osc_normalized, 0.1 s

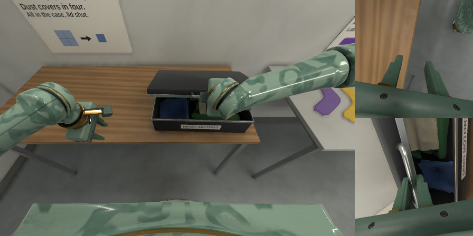R 479 -117 261, 72 -2 -70, -70 2 -72, 12. L 360 271 208, 24 -1 -97, -97 3 -24, 40. Base. Head 0 54. Camera 119 0 626, 58 0 -81, 0 -100 0

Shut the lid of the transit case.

[-0.028, 0.001, -0.057, 0.000, 0.000, 0.000, 0.83, 0.000, 0.000, 0.000, 0.000, 0.000, 0.000, 0.27, 0.000, 0.000, 0.000, 0.000, 0.000]
